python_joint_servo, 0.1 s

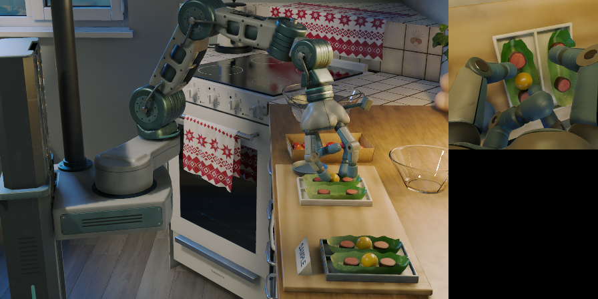R joints -53 90 23 87 17 52 106, 510 -219 51, 13 -32 -94, -93 -37 0, 30, tips 0 -25 158, 58 0 157, 0 24 160, 23 0 98. Torso joints 529. Base. Camera 14 -1456 566, 19 92 -33, 98 -20 0
arm.servo_j([-0.918, 1.568, 0.402, 1.514, 0.291, 0.904, 1.858])
arm.gripper.move(0.030)
arm.move_thumb(0.000, -0.025, 0.158)
arm.move_index(0.058, 0.000, 0.157)
arm.move_middle(0.000, 0.024, 0.160)
arm.move_ring(0.023, 0.000, 0.098)
torso.move(0.529)
base.move(0.000, 0.000, 0.000)

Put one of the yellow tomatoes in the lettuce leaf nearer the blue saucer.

arm.servo_j([-0.918, 1.567, 0.404, 1.514, 0.291, 0.903, 1.858])
arm.gripper.move(0.034)
arm.move_thumb(0.000, -0.027, 0.159)
arm.move_middle(0.000, 0.025, 0.160)
